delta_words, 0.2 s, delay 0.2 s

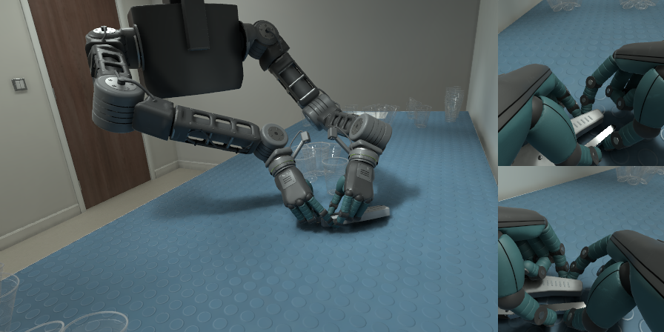R 133 350 624, 49 87 -6, -10 -1 -99, 17, tips 16 23 124, 32 65 124, 7 44 67, -10 41 59. L 163 348 625, -45 89 4, 8 -1 100, 25, tips 18 -17 124, 15 -70 124, 7 -44 73, -10 -40 65. Base. Camera 365, -3 31 95, 100 9 0

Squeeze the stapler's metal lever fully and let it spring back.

R right 2 away 3 ccw 1 close 17t506534488i489471488m500501496r500501497 L left 3 tipaway 0 close 21t500461488i505531489m500500495r500500496 B500500500
